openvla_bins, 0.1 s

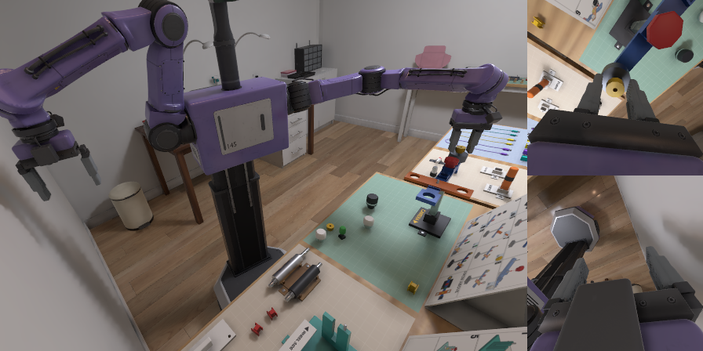R -448 24 578, 10 84 53, -87 33 -36, 94. L 648 -90 813, 7 85 52, -94 -11 32, 39. Base. Camera 682, -10 -84 -53

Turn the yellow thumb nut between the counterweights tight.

128 128 128 128 128 128 255 128 128 128 128 128 128 106 128 128 128
